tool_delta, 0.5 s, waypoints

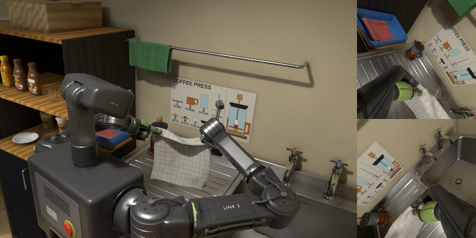R 134 538 1036, -43 49 76, 87 44 21, 0, tips 13 43 124, 22 51 126, 6 45 63, -10 43 56, -22 42 51. L -60 536 1104, 90 38 22, 38 -45 -81, 0, tips 15 -41 126, 19 -53 126, 7 -45 63, -10 -43 56, -22 -42 51. Base. Camera 832, 2 40 92, 100 -4 0

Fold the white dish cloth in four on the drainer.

R494504502500500500501t504515494i498485494m500500501r500500500l501499500 L494498503t501478492i501520491m500500500r500500500l501501500 B500500500
